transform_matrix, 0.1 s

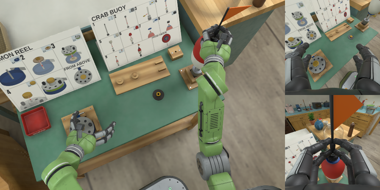R 580 -462 410, 68 -65 -33, -69 -72 0, 2, tips 21 -8 145, 18 9 146, -18 10 147, -18 -9 147. L 536 60 273, 54 -55 -64, -71 -70 0, 124, tips 19 70 147, 18 -70 146, -18 -70 147, -18 70 147. Camera 281 -1 1157, 28 -16 -95, -48 -88 0
right matrix: 0.244 -0.690 0.682 0.580 -0.229 -0.724 -0.651 -0.462 0.942 0.003 -0.334 0.410; gripper: 0.002; thumb: 0.021 -0.008 0.145; index: 0.018 0.009 0.146; middle: -0.018 0.010 0.147; ring: -0.018 -0.009 0.147
left matrix: 0.448 -0.712 0.541 0.536 -0.456 -0.703 -0.546 0.060 0.769 -0.002 -0.640 0.273; gripper: 0.124; thumb: 0.019 0.070 0.147; index: 0.018 -0.070 0.146; middle: -0.018 -0.070 0.147; ring: -0.018 0.070 0.147

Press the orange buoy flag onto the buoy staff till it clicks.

right matrix: 0.251 -0.691 0.678 0.582 -0.232 -0.723 -0.651 -0.464 0.940 0.006 -0.342 0.397; gripper: 0.000; thumb: 0.019 0.006 0.141; index: 0.018 -0.005 0.140; middle: -0.018 0.002 0.145; ring: -0.018 -0.002 0.145
left matrix: 0.448 -0.712 0.541 0.537 -0.457 -0.703 -0.545 0.060 0.768 -0.003 -0.640 0.273
